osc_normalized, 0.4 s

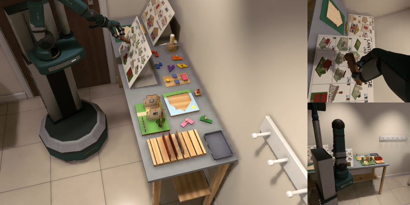R 202 429 1019, 52 21 -83, -33 94 4, 9, tips 15 33 125, 22 56 126, 4 57 125. Base. Camera 1479 -298 2072, -51 40 -76, 61 79 1

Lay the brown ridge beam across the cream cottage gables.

[0.530, -0.201, -0.011, 0.022, -0.003, -0.323, 1.00, 0.000, 0.000, 0.000, 0.000, 0.000, 0.000, 0.000, 0.000, 0.000, 0.000, 0.000, 0.000]
